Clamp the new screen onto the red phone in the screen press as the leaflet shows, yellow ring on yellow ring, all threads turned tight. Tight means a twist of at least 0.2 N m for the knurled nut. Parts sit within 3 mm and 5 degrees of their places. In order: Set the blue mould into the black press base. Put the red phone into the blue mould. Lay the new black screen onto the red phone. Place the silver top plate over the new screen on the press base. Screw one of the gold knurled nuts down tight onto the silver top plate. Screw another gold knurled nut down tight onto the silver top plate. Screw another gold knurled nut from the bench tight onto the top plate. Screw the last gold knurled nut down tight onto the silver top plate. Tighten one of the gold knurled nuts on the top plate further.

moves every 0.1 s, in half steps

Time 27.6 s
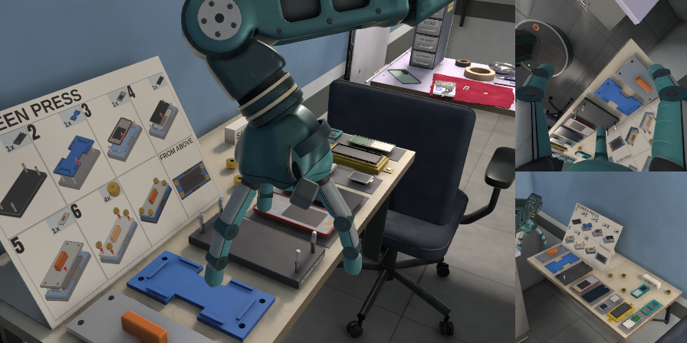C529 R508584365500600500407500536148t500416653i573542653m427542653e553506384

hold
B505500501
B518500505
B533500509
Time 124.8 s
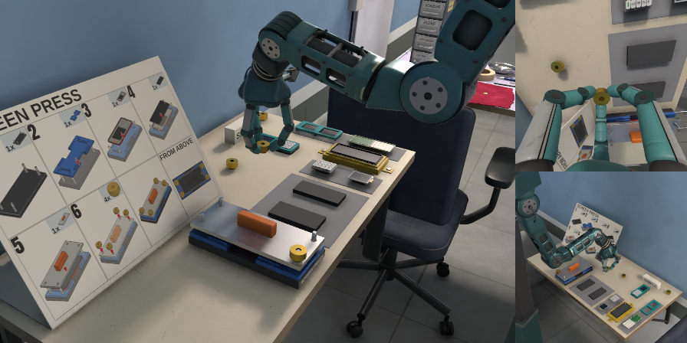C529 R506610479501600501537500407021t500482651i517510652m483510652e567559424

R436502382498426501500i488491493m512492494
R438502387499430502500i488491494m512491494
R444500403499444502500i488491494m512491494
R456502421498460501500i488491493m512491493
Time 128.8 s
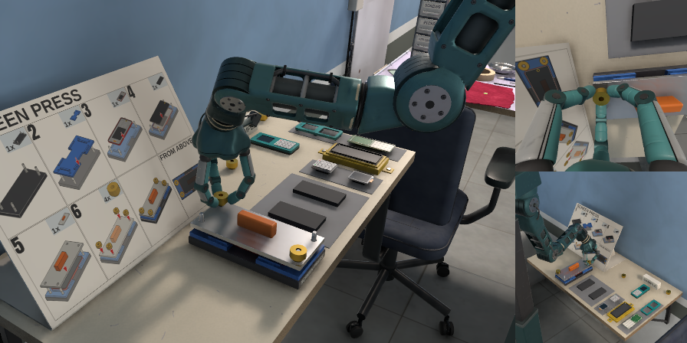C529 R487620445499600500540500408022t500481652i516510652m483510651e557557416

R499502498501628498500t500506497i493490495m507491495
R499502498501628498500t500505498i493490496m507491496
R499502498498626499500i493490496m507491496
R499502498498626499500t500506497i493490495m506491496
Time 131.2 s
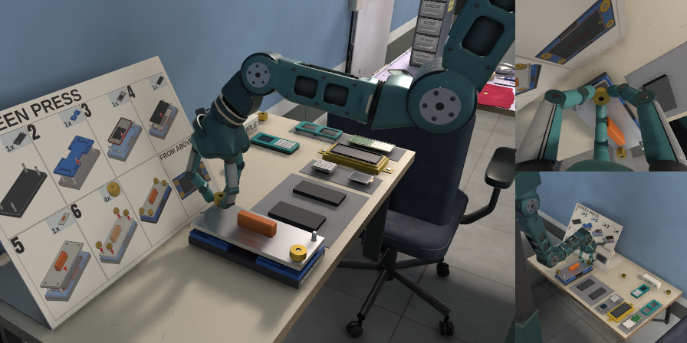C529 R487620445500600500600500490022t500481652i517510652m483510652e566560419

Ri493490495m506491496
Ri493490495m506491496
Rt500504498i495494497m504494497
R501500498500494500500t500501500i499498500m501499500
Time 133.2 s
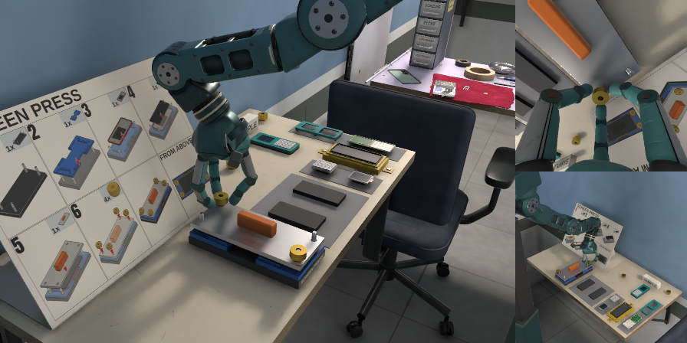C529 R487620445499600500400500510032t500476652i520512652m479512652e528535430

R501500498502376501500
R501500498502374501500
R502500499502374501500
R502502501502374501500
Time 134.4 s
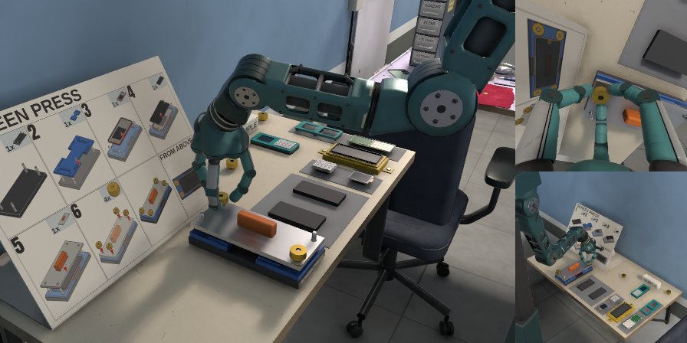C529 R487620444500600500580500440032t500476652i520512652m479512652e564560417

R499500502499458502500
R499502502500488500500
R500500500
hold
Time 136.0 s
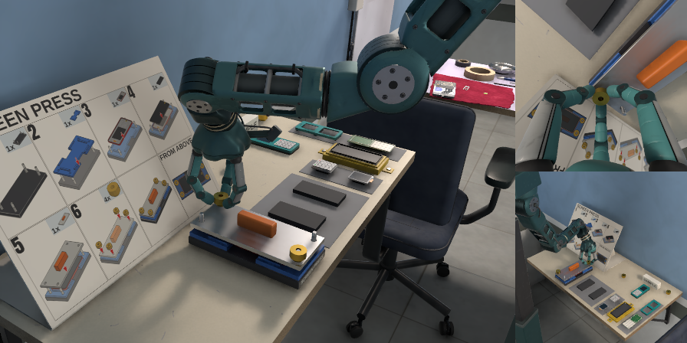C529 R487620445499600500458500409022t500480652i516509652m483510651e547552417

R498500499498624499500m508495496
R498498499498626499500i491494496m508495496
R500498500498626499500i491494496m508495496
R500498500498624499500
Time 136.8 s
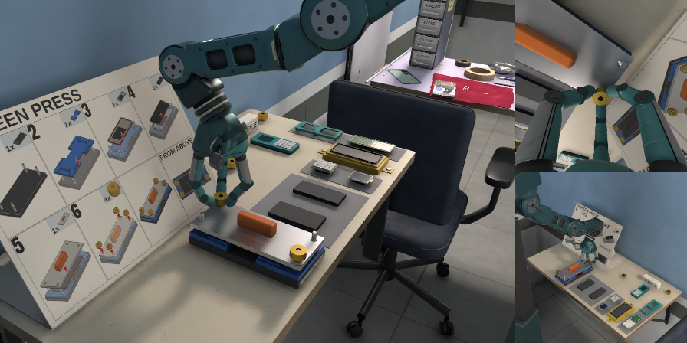C529 R487620445500600501420499560022t500480652i516509652m483510651e529536432

R500500500498626501500
R500500500498624501500
R500498500499624502500
R500498500500624500500
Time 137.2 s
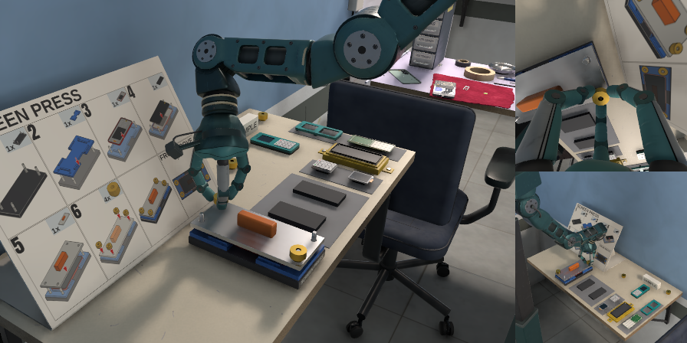C529 R487620445500600501496499600022t500480652i516509652m483510651e542546433

R501500498498624499500
R501500498498624501500
R502498499499626502500i491494496m508494496
R501498498500626500500i491494496m508494496
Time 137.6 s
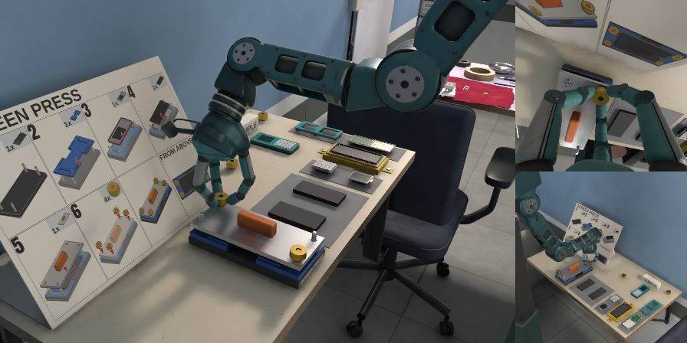C529 R487620445500600500575500566022t500481652i516509652m483510651e557556427

R501500498500622500500i491494495m508494496
R501500498500614500500i491493495m508494496
R501498498502604501500i491493495m508494496
R499498498502570501500i491493495m508494496
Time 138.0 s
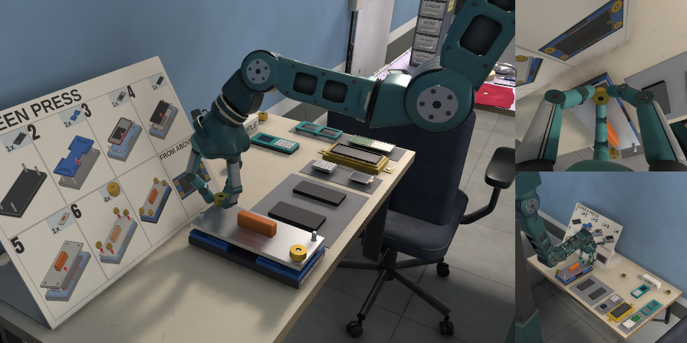C529 R487620445500600499600500495022t500481652i516509652m484510651e566560420

R498498499502532501500i491493495m508494496
Ri491493495m508494496
Ri491493495m508494496
Rt500507497i492494496m507495497
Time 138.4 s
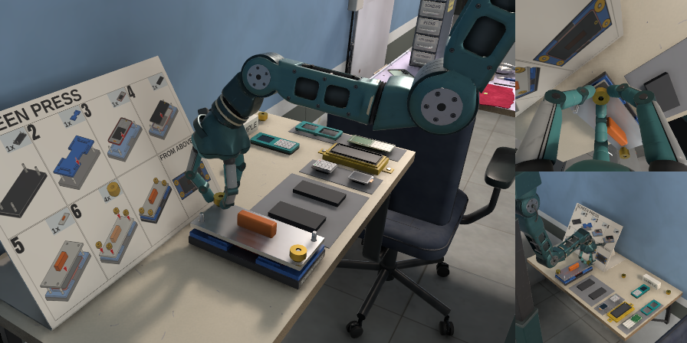C529 R487620445500600500599500488022t500481652i516509652m483510651e567560419

R498500499500494500500t500503499i497497499m503498499
R500500500500486500500t500499500i501500500m499500500
R501500498501456498500
R500502500502422499500t500498500i501501500m498501500
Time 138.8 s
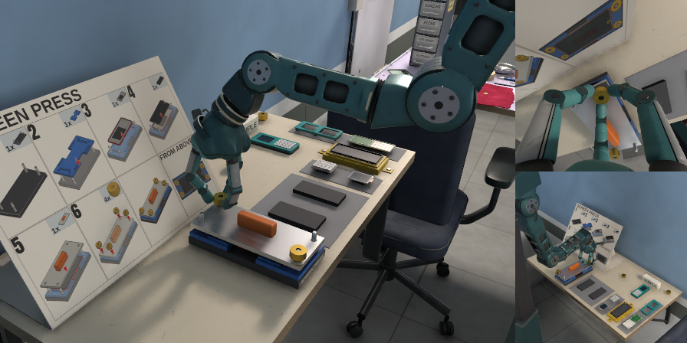C529 R487620444500600500600500509025t500479652i518511653m483510652e566560420

R500502500500396500500t500498500i501501500m498501500
R500502500500384500500m498501500
R499500502500376500500i501500499
R499500502500374500500m500500499
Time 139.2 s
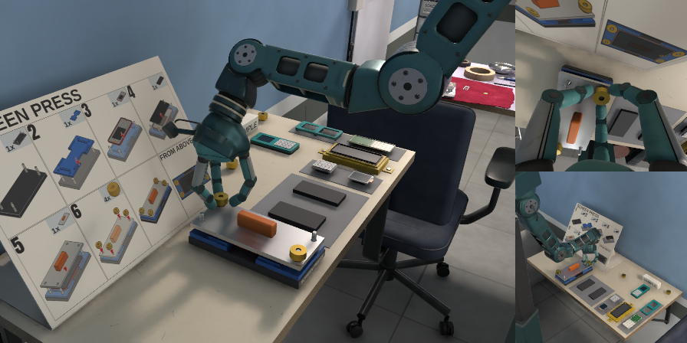C529 R487620445500600500561500580029t500477652i519511652m481511652e558556426

R498498501500374500500
R498500499500374500500t500499500i501501500m499500500
R498500499501374498500m499501501
R500500500501374498500
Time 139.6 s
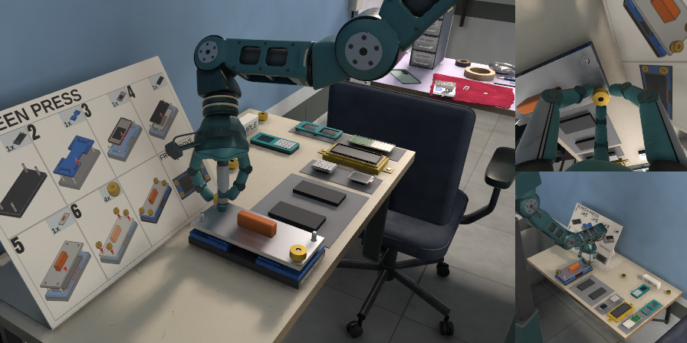C529 R487620445499600501476499597030t500477652i520512652m480511652e543546433

R500498500500376500500t500499500m499501501
R501498498500376500500
R499498498501374498500
R499498498501374498500
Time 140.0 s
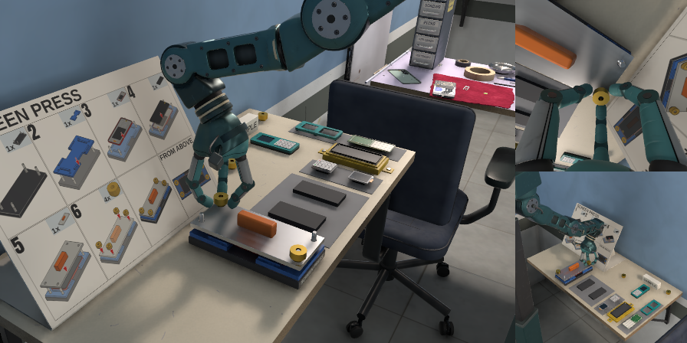C529 R487620445499600500409500542031t500476652i520512652m479512652e529536433

R499500498500374500500
R501500498500374500500
R501500498502374501500
R502500499502374501500
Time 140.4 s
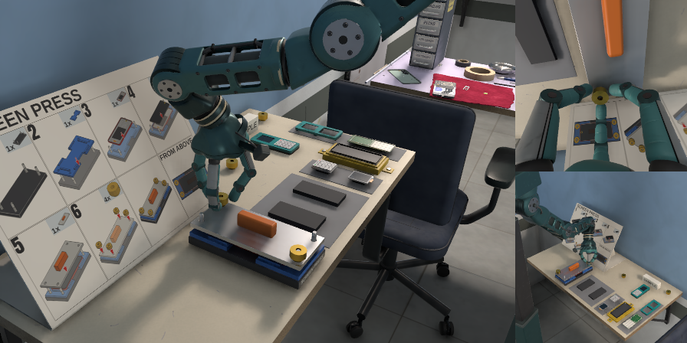C529 R487620445499600499410499455031t500476652i520512652m479512652e531540424

R502500499502374501500
R502500501502376501500
R502500501502376501500
R502502499502374501500
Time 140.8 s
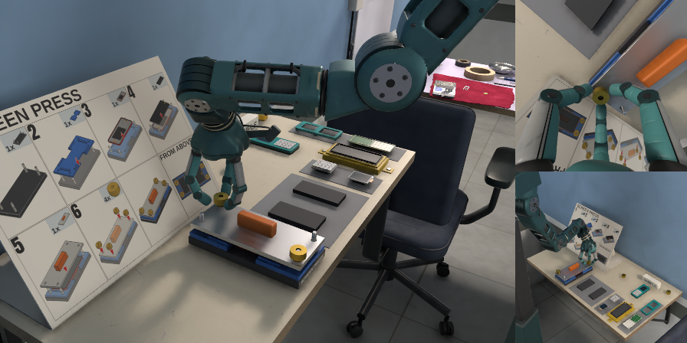C529 R487620445500600499478499402032t500476652i520512652m479512652e546552418

R502500499502374501500
R502500499500374500500
R502500501500378500500
R499502502501386502500
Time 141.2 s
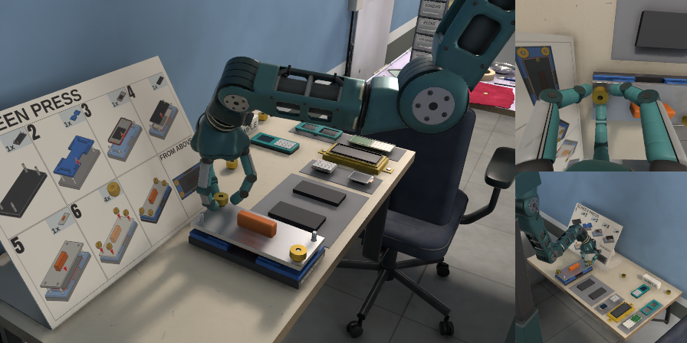C529 R487620444501600500561499421032t500476652i520512652m479512652e561559416

R499500502501400502500
R499500502501436502500
R499500502
hold
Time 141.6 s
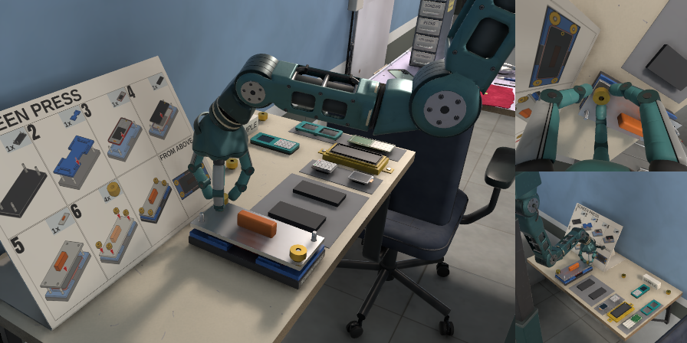C529 R487620445499600500586501449032t500476652i520512652m479512652e566560417

hold
Rt500502500i498499500m502499500
R500500500498504499500t500504500i496498500m504498500
R500500500498512499500t500504500
R500500500500526500500t500501499i498499499m502499499
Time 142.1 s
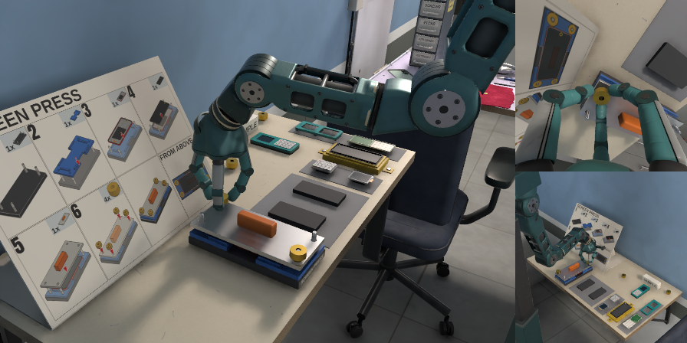C529 R487620445499600500584500446026t500479652i518511652m482510652e566560417

R501500498501558498500t500503498i495497497m505497497
R501500498501588498500t500504498i493496497m507496497
R498500499500610500500t500505498
R498500499500620500500t500506498i493496497m506496497
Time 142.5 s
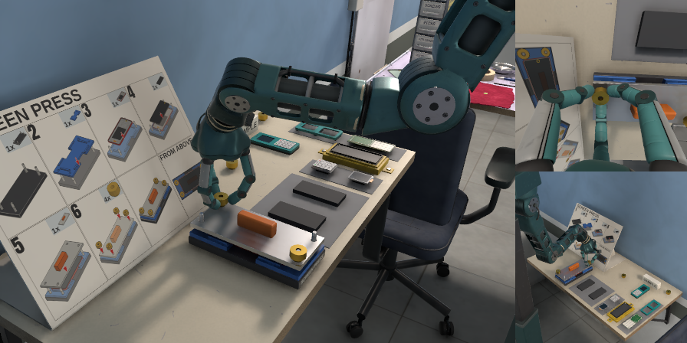C529 R487620444500600500543500410023t500479651i517510652m484509651e560558416

R498500499500624500500t500507497i492495496m507496496
R500500500500624500500m508495496
R500498500500626500500
R500498500498626499500i492495496
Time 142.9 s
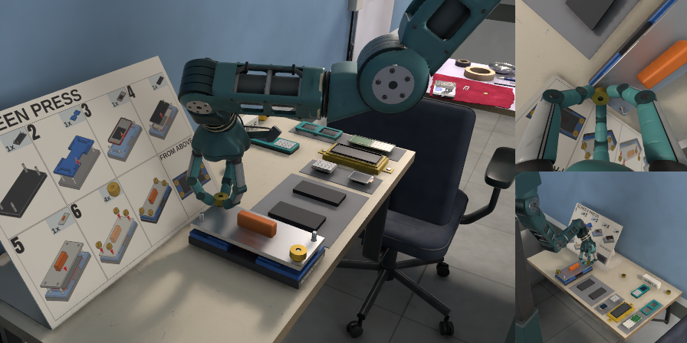C529 R487620444499600500458499409022t500480651i516509651m484509651e544551418

R500498500499624498500
R500498500499624498500
R500498500500624500500
R500498500500624500500
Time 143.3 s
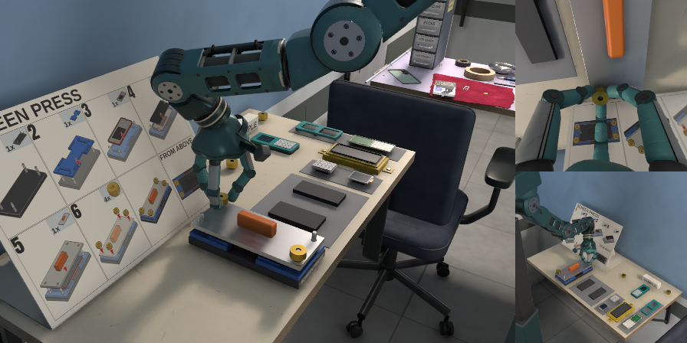C529 R487620445499600500403499475022t500480651i516509651m484509651e530539425

R500498500498624499500
R502498501498624499500
R500498500498626499500
R500498500500626500500
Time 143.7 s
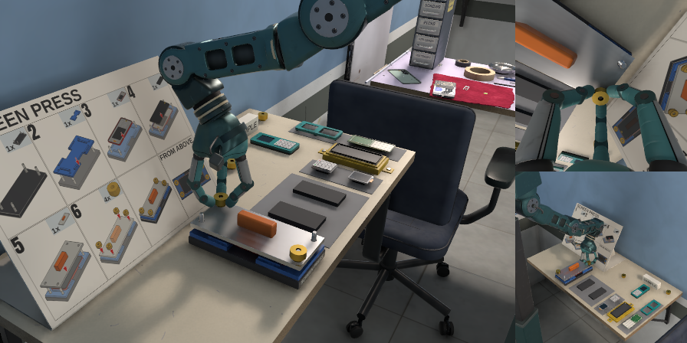C529 R487620445500600500420500560023t500480651i516509651m484509651e529536433

R501498498499624502500
R501498498499624502500
R501498498498624501500
R501498498498626501500
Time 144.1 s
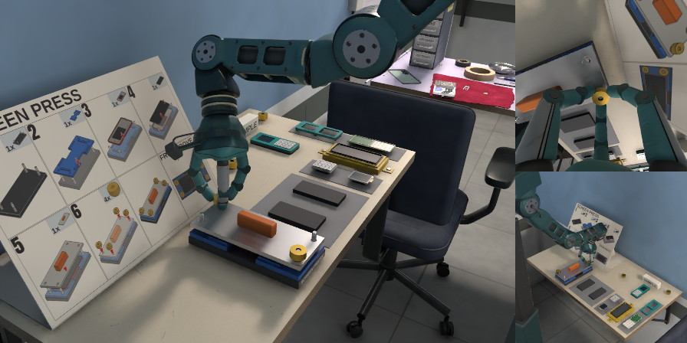C529 R487620445500600501495499600023t500480651i516509651m483510651e544547433

R501498498499624502500i493495496m508494496
R501498498500624500500i493495496m508494496
R501498498500624500500i493494496m508494496
R501498498499624502500i493494496m507494496
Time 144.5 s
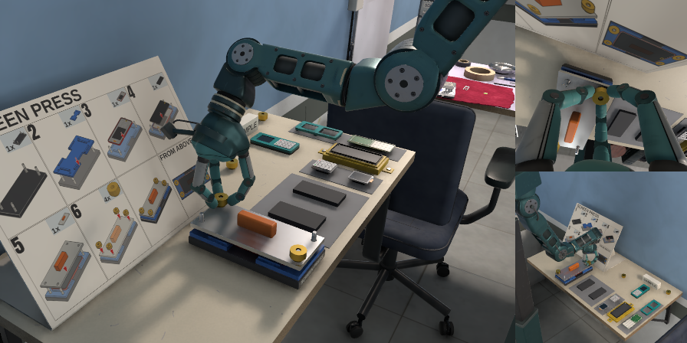C529 R487620445501600500574499567023t500480651i517510651m484509651e558556426

R501498498499620502500i493494496m507494496
R501498498500612500500i493494496m507494496
R498498499502590501500i492494496m507494496
R498498499502550501500i492494496m507494496
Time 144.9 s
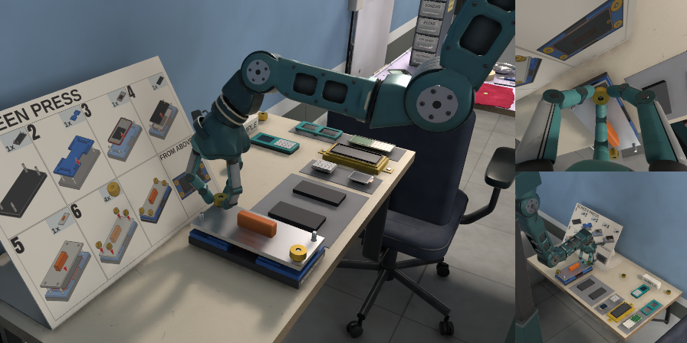C529 R487620445500600499600500496023t500480651i517510651m484509651e566560420

Ri492494496m507494496
R498498499502502501500i492494496m507494496
Ri492494496m507494496
Ri492494496m507494496
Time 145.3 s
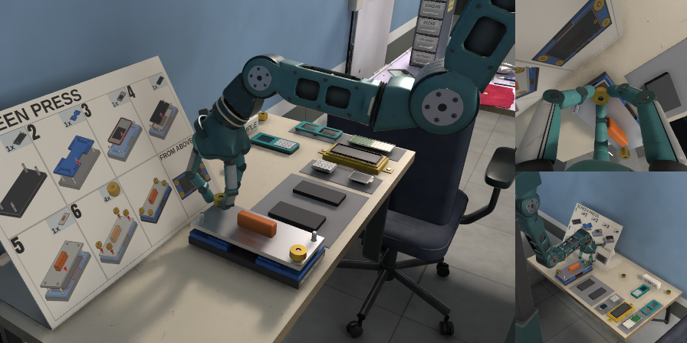C529 R487620445499600499599501488023t500480651i517510652m484509651e567560419

R498498499502496499500t500504499i495496498m504496498
R498500499501490498500t500501500i499499500m501499500
R498500499501472498500t500499500i501500500m499500500
R500500500501438498500t500498500i501501500m499501500
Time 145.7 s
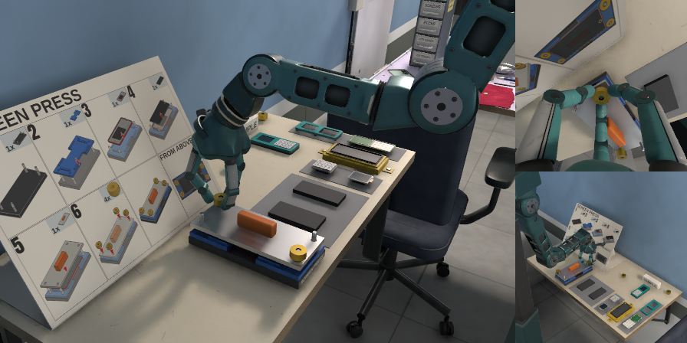C529 R487620444499600499600501496024t500480652i518511652m483510652e566560419

R500502500502408499500t500497499i501501499m498501499
R499502502501390498500t500497500i502501499m497502500
R499502502500380500500t500498500
R499500502500374500500i502501500
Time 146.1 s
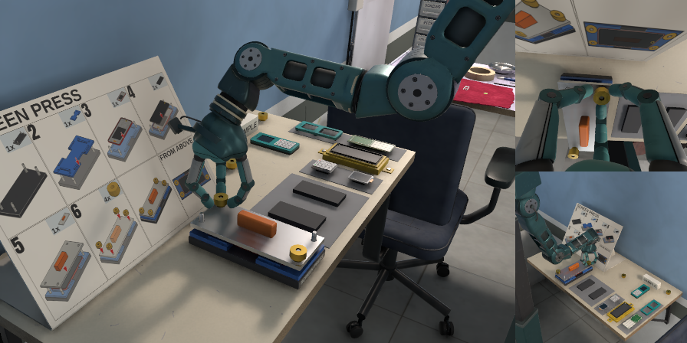C529 R487621445500600501577500564030t500476651i520512651m481511651e559557425

R499500502500372500500t500499501i502501501m497501501
R498498501500374500500t500498501i502501501
R498498499500376500500t500498501m497501501
R500500500501374498500
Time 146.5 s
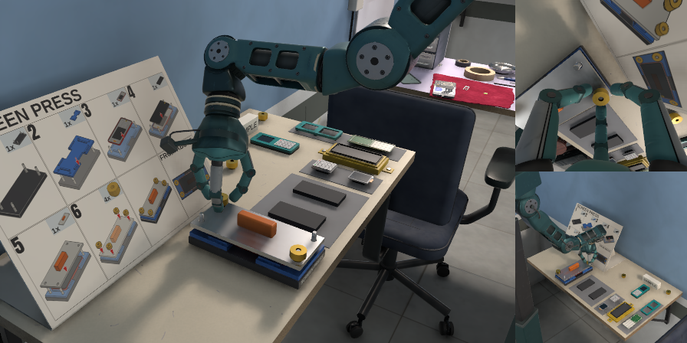C529 R487621445499600501498499600034t500475652i522513652m478512652e545548433

R500500500501374498500t500499500
R499498498501374498500
R499498498501374498500
R501498498500374500500
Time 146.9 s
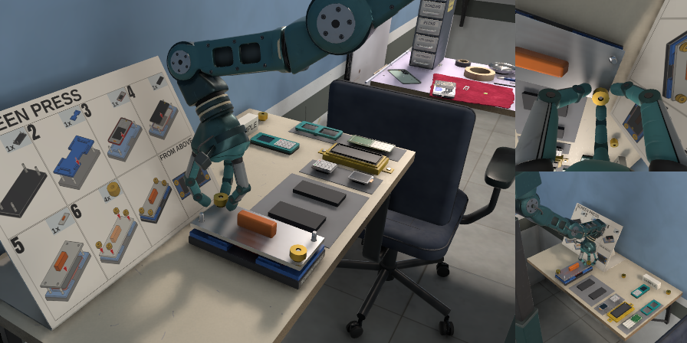C529 R487621445499600500421499561036t500474652i522513652m477513653e530536433

R501500498500374500500
R501500498500374500500
R501500498502374499500
R501500498502376499500
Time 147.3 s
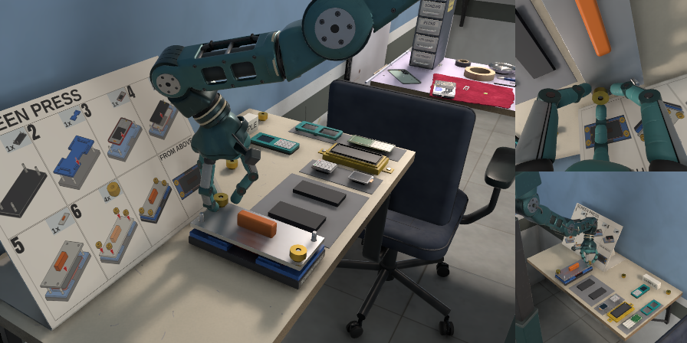C529 R487620445499600499403499476036t500474652i522513652m477513653e530539426

R501500498502376501500
R502500501502374501500
R504502499502374501500
R502500499500374500500
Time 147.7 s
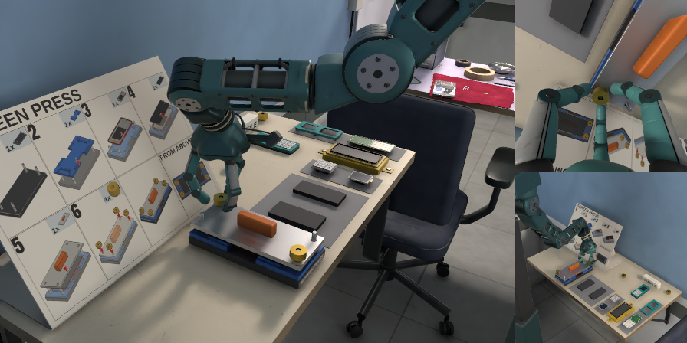C529 R487620445500600500457499410036t500474652i522513652m477513653e544550418

R502500501500374500500
R502500501502374501500
R502502501502376501500
R502500501499382502500
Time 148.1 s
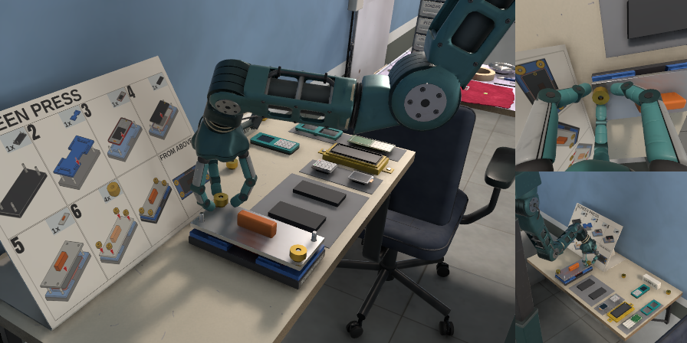C529 R487620444501600500544500410036t500474652i522513652m477513653e559558416

R500500500499390502500
R499500502501418502500
R499500502501458502500
R499500502
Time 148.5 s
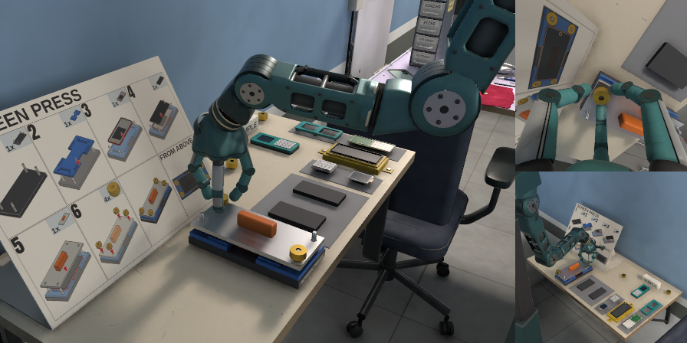C529 R487620445499600500586501449036t500474652i522513652m477513653e566560417

hold
hold
Rt500504500i496498500m505497500
R502500501500504500500
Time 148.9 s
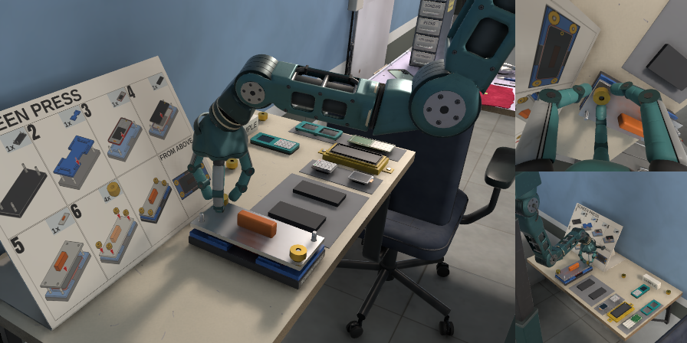C529 R487620445499600500586501449032t500476652i521512652m479512653e566560417

R500500500500512500500t500504500i496498500
R501500498501526498500t500504500i496498500m503498500
R501500498499558498500t500502499i496498498m504498498
R500500500498588499500t500505498i492496496m508495496
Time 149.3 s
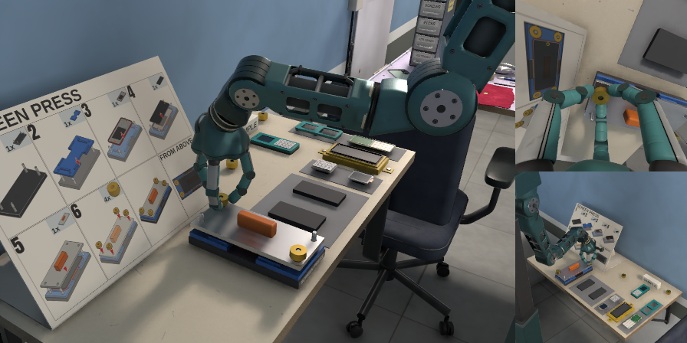C529 R487620444500600499568499426025t500478652i517510652m483510652e564560417

R500500500500610500500t500507497i491495495m510494495
R498500499500620500500t500508496i492495496
R498500499500624500500t500508497
R498498499500626500500
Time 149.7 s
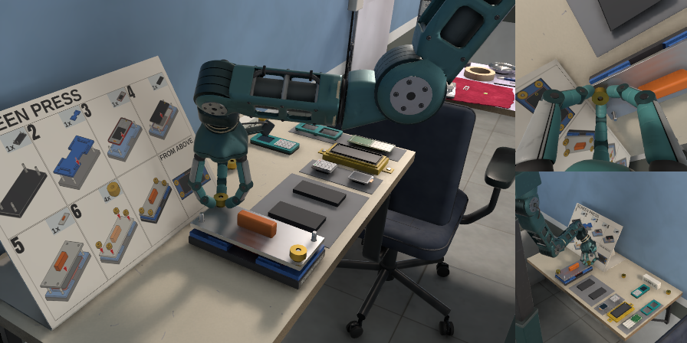C529 R487621444499600499490499401022t500480651i516509651m484509652e553555416

R498498499501626498500
R500498500499624498500
R499498502498624499500
R500498500500624500500
